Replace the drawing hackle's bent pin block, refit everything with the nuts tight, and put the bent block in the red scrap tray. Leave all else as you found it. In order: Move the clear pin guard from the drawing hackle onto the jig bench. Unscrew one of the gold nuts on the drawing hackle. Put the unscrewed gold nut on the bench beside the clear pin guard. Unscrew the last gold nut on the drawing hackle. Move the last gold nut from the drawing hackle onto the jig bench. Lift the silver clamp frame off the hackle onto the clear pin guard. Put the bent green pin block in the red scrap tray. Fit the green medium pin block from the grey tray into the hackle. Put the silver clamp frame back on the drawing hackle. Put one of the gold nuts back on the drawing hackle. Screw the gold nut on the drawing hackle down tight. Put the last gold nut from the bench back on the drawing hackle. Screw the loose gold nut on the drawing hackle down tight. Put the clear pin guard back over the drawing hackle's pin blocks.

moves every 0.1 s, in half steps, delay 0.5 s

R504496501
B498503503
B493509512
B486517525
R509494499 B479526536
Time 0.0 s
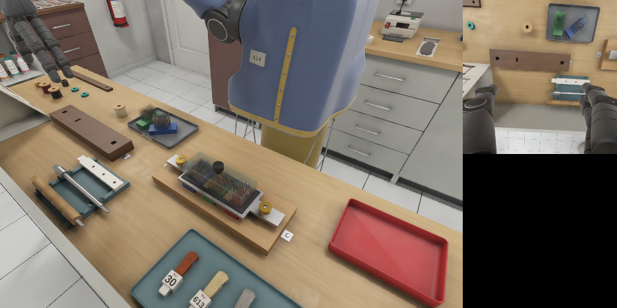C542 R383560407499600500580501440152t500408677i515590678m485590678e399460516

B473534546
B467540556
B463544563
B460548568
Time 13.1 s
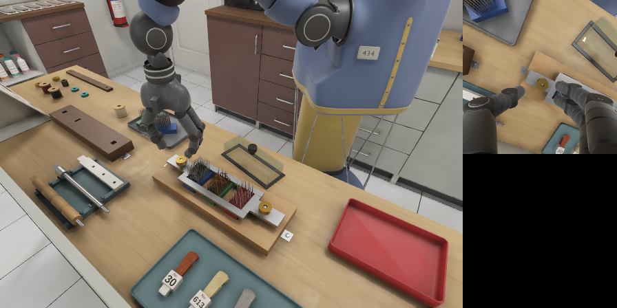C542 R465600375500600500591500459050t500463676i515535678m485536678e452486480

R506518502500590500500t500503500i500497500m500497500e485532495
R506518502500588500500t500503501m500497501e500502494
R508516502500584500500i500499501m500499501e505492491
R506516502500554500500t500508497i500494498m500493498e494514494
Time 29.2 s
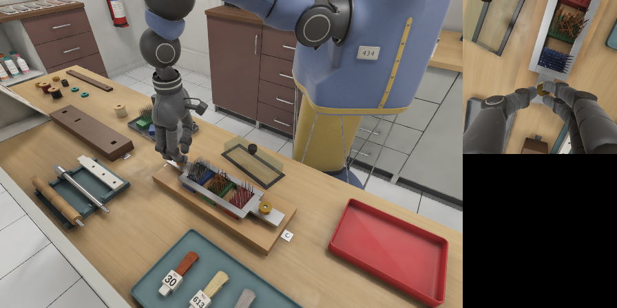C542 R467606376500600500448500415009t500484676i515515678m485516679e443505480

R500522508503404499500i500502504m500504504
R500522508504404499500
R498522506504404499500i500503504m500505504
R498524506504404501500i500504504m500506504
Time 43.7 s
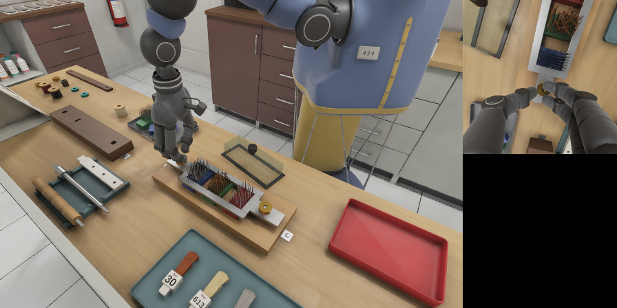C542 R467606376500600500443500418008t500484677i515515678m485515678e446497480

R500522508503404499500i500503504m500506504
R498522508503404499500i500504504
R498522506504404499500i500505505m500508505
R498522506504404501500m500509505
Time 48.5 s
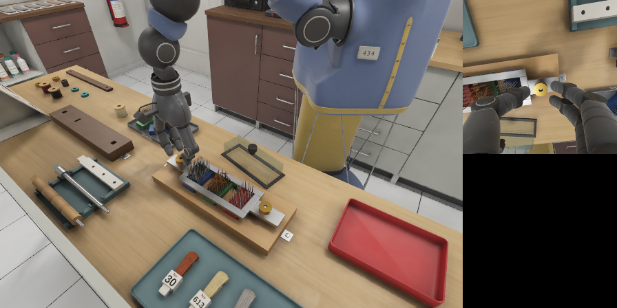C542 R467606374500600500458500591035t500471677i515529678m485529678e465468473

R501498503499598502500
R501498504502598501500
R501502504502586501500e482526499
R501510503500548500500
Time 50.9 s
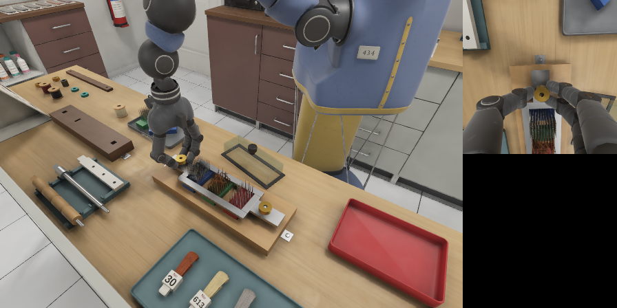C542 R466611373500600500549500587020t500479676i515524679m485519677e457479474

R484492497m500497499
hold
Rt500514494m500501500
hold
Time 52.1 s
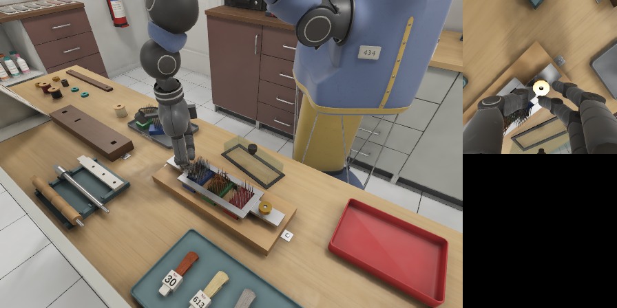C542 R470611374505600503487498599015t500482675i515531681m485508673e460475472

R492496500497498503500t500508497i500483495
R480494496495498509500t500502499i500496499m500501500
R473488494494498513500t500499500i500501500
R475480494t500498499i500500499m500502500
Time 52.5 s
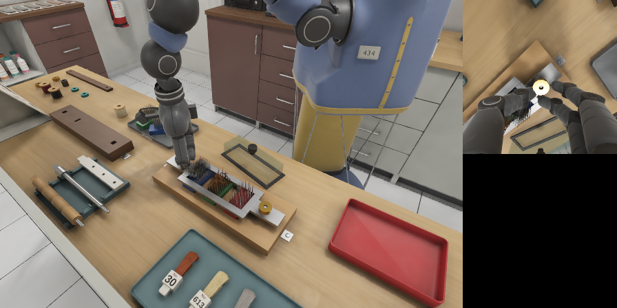C542 R470611374504600502486498599014t500482675i515531681m485507673e461475472

R485474495496498505500t500499499i500496498m500503500
R489468496t500499499i500498499m500500499
R494470498i500499500m500495497
R501480498m500492496
Rt500498501i500496500m500503500
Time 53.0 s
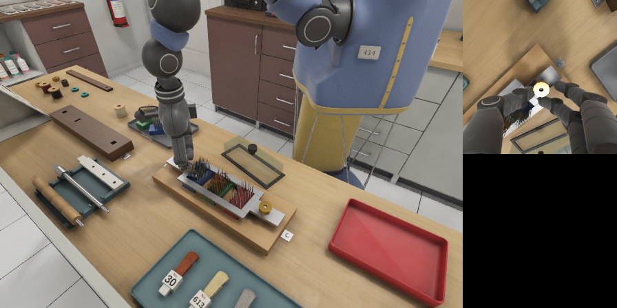C542 R468610374500600501486500599024t500478676i515540682m485510674e462473472

Rt500497501i500494499m500509503
Rt500497501i500494498m500511504
R501496503500512500500t500503501i500488497m500502503
R504496501500550500500t500509501i500485498m500499502
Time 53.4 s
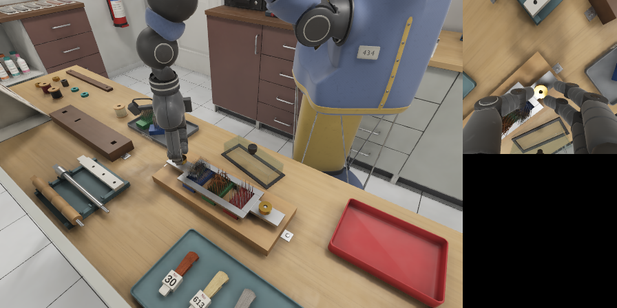C542 R465604373499600499486501599024t500477675i515535681m485514674e463471474

R504496499501582498500t500504500
R502498501501594498500t500505500i500495500m500496500
R499498502500596500500t500503499i500499499m500498499
R499496504502596501500t500501500i500499500m500498500
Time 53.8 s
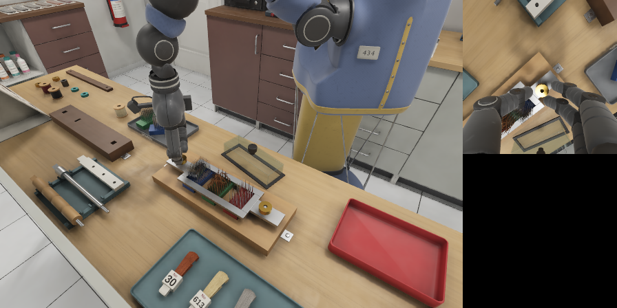C542 R466604373499600499489501599027t500475676i515527679m485521677e463471474

R498496506502596501500t500505498i500495499m500496499
R498498506500596500500t500513495i500489497m500490497
R500498506500596500500t500503499i500498499m500498499e482528505
R502498507502598501500t500497502i500503501m500501501
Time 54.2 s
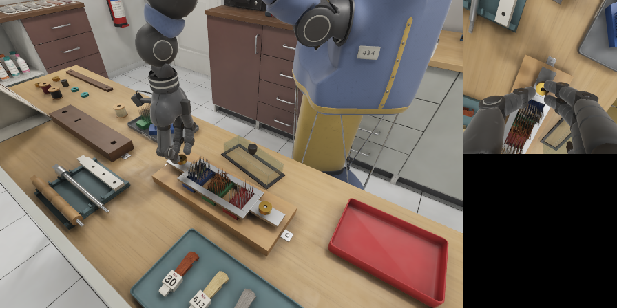C542 R466604373500600500553501585012t500482676i515516678m485518678e458477476

R502496507502598501500
R502498507502596501500
R504498508500596500500t500498501
R506496506500596500500
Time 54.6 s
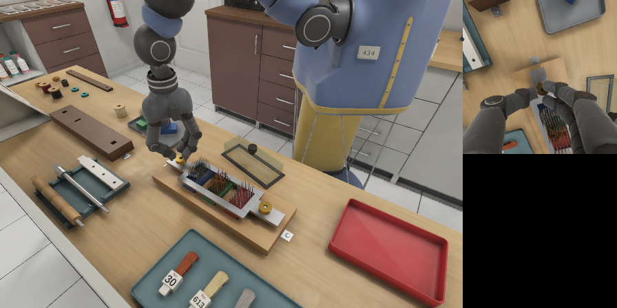C542 R465604373500600500593500536000t500490673i515510676m485512676e454483478

R506496506502596501500
R507496504502596501500
R507498504502596501500
R507498504500594500500
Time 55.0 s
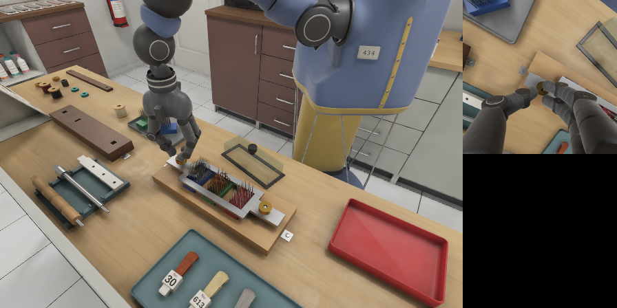C542 R465604375500600501593500463008t500484676i515515678m485515678e450490479

R508498502500590500500e494514500
R506496502502586501500e509480497
R506496500502586501500
R509496499499588502500e494512500
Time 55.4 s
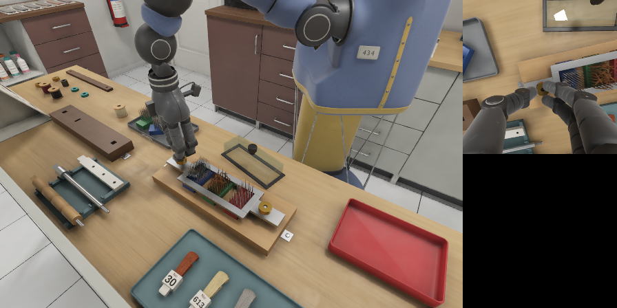C542 R466604375501600501545500410008t500484677i515515678m485515678e447495480

R506498500500590500500
R504506501500564500500e482540499
R504520501
R501520503500478500500
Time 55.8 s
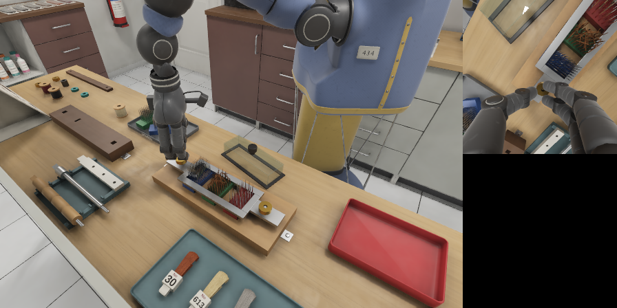C542 R467604376501600501478501402008t500484677i515515678m485515678e447494480

R501514504500434500500
R500514506501412498500i500502502m500503502
R498514506501406498500m500504503
R498514506501404498500i500503503
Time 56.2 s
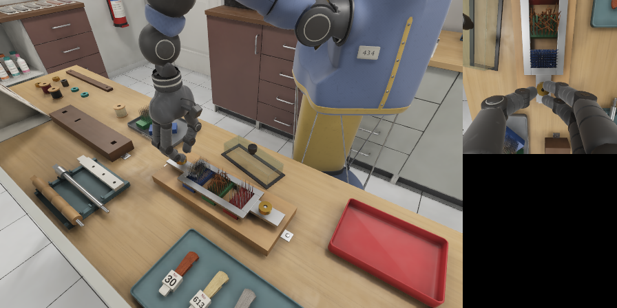C542 R467606375501600500431500427008t500484677i515514677m485514677e445500480

R499514504502404501500m500506504
R499514504502404501500i500504504
R497514503502404501500i500505504m500508504
R497514503502402501500i500506504m500509505
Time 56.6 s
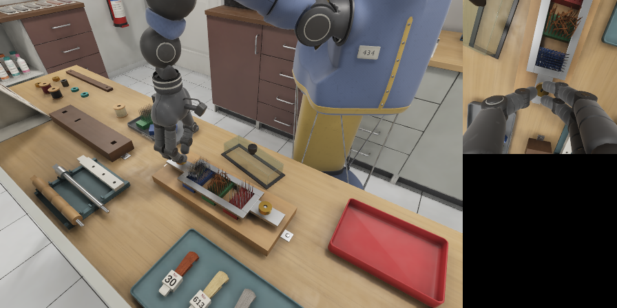C542 R467606375500600499472499404006t500484677i515513676m485512676e446497480

R497514501502402501500i500506504m500510504
R498514499502402501500i500507504
R498514499502400501500i500507504m500511505
R499514497499400502500i500508504m500512505
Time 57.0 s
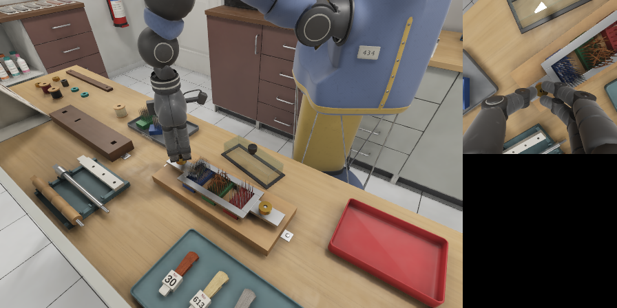C542 R466606375500600499542499409005t500484677i515512677m485511676e449492480

R501516498499400502500m500512505
R501516498499400502500m500513504
R503516499499402502500i500507504m500513504
R504516499499402502500m500513504
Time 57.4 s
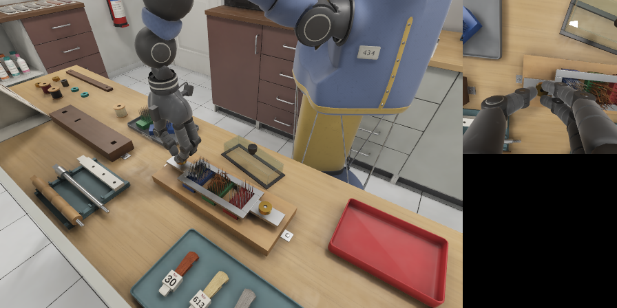C542 R465606374501600500592500460006t500484677i515513677m485511677e452486478

R504516501499400502500m500512504e517476484
R504518501497400501500e519476487
R505518504497400501500e516480490
R505518504497398501500i500503502m500509503
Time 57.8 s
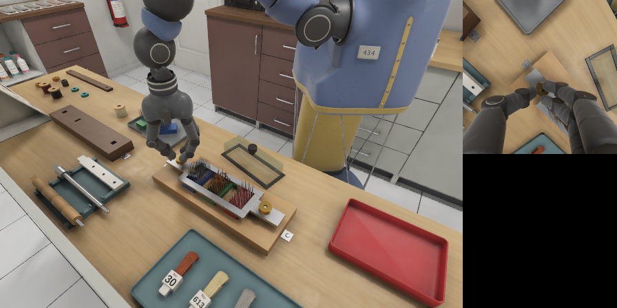C542 R465605373500600500595500532008t500484677i515516678m485513678e456480475

R505518504498396499500i500503502
R505518506498396499500i500502502
R505518506497398501500i500501502m500508503
R505516506496398499500
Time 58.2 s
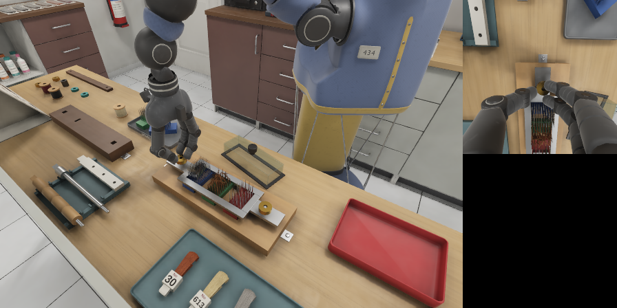C542 R466605372500600501540500592010t500484677i515517679m485516679e462473472

R502516507496398499500i500501502m500507503
R502516507496400499500
R502516507498400499500i500501502
R502516507499400497500
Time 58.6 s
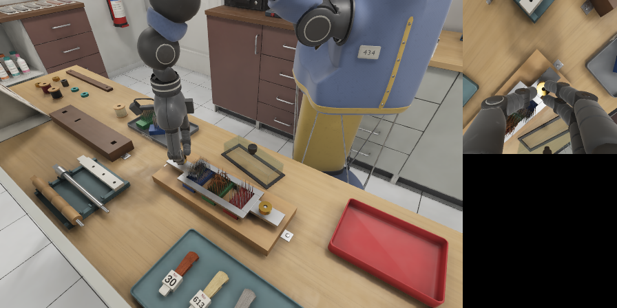C542 R468605372499600501466499594011t500484677i515517679m485517679e468466469

R503516505499400497500m500507503
R502516507497400497500e521484486
R503514505499420497500i500503502e514490488
R505514506499458497500m500507503e500504492
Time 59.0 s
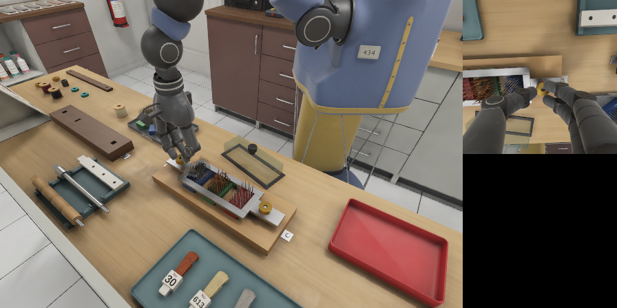C542 R468605373499600500416499554010t500484677i515515678m485516678e474460468

hold
R503514503i500504502
hold
R504510501t500493500i500512501m500514502
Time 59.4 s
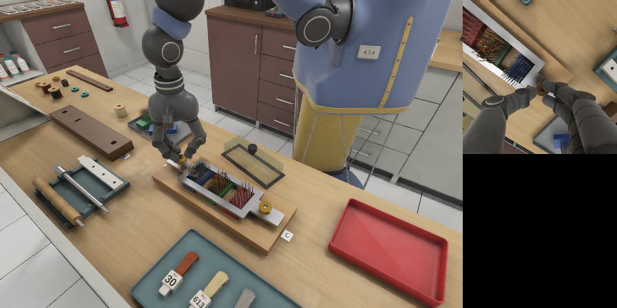C542 R468605374499600500401499485008t500484677i515514678m485515678e480454466

R504498501t500487500i500521501m500523501e482514505
R502490501501512498500i500523501m500524501e462530520
R499490502501542498500i500514500m500512500e455538524
R499490502501566498500i500500499m500497499
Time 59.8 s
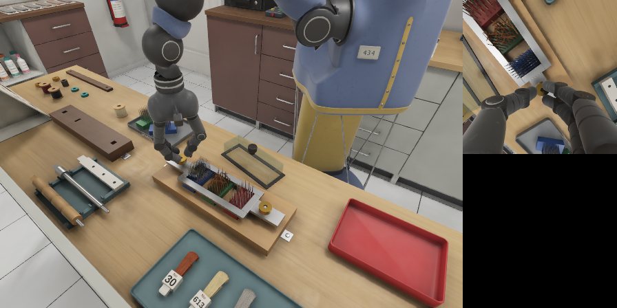C542 R468605374499600499403499475008t500484677i515514678m485515678e481454466

R500492500500578500500i500494499m500492499
R503496497500590500500m500492499
R503498499502598501500
R500498500502598501500i500498500
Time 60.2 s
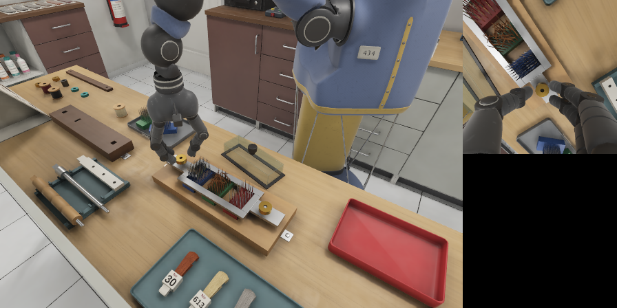C542 R468605374500600499401500483040t500472677i515533679m485536679e475458470

R498498499500598500500
R500498500499600502500
R500498500502600501500
R502498501502598501500
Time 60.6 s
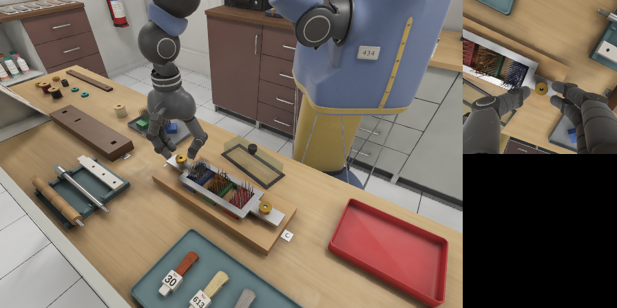C542 R467604374501600499411501545036t500471677i515530678m485530678e469464473

R499498502502598501500
R499498502500600500500
R499498502499600502500
R499498504502598501500e482526499
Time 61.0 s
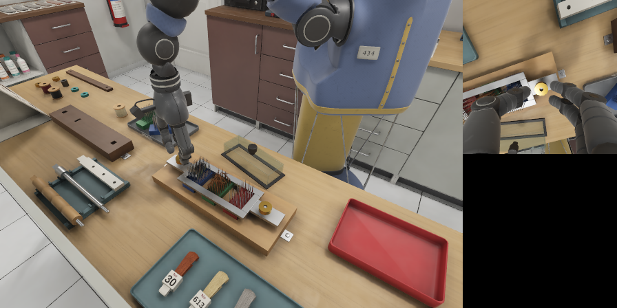C542 R467604373500600499466500594035t500471677i515528678m485528678e463471475

R501498503502596501500
R501502503502584501500
R501510503500546500500
R501518503500514500500
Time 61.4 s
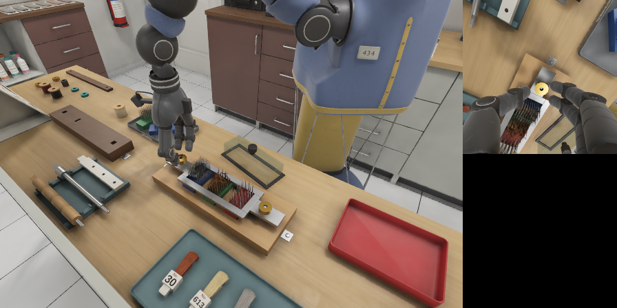C542 R466604373499600500549501587035t500471677i515528678m485528678e458478476

R501518503
R503512503
hold
hold
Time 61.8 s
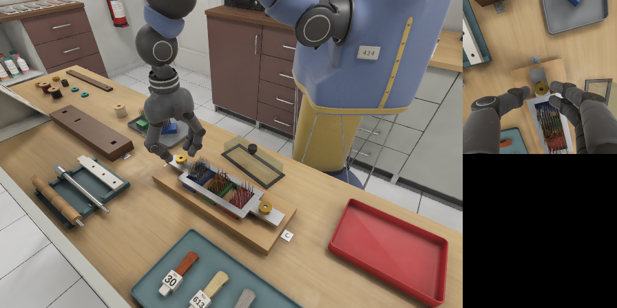C542 R466605374500600501588500548035t500471677i515528678m485528678e455483477

R502498501t500502500i500498500m500498500
Rt500505500i500494500m500495500
R500498500497500501500t500505500m500495500
Rt500505500i500494500m500495500
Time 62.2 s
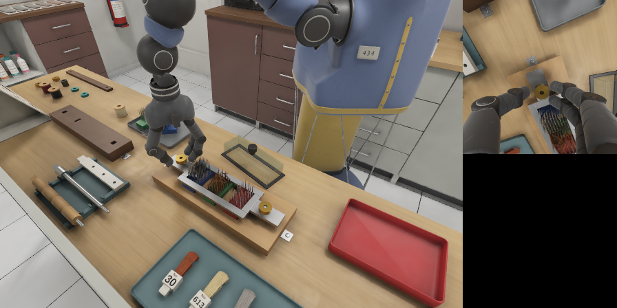C542 R466609374500600501589500546035t500471677i515528678m485528678e454484476

Rt500505500i500494500m500495500
R504498501500494500500t500501500i500499500m500499500
R504498499500464500500t500505498i500496498m500496498
R503496499500434500500t500512495i500491496m500491496
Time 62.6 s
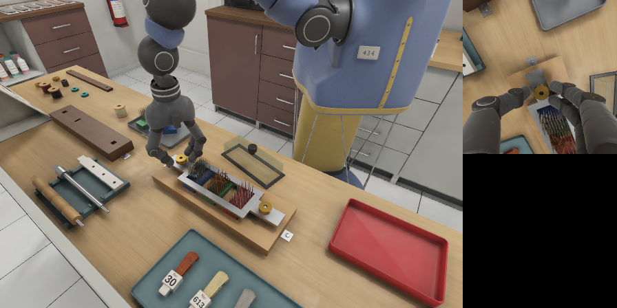C542 R466609374500600501589500546029t500474677i515525678m485526678e453485476

R502496501500420500500t500518492i500486494m500487495
R504496501500418500500i500486495
R504496501498418499500t500517493i500485495m500487496
R504496501498418499500
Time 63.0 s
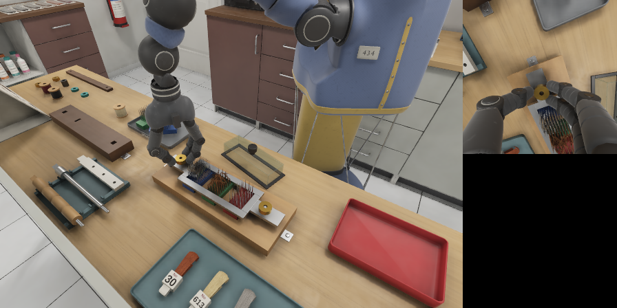C542 R466609374500600500586500551022t500477677i515522679m485522678e454484476

R504496501500418500500i500484495
R504496501500422500500
R504492501498452499500
R502490501498484499500
